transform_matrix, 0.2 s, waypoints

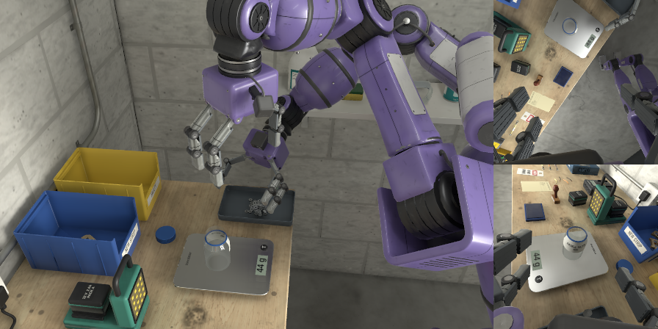R 483 329 145, -29 82 -50, 94 34 0, 128. L 331 432 391, 0 0 -100, 0 -100 0, 128. Camera -164 794 836, 64 -48 -60, -61 -79 -1
right matrix: -0.167 0.941 -0.293 0.483 0.469 0.337 0.816 0.329 0.867 -0.001 -0.498 0.145; gripper: 0.128
left matrix: 1.000 0.001 0.000 0.331 0.001 -1.000 0.000 0.432 0.000 0.000 -1.000 0.391; gripper: 0.128

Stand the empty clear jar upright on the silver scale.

done
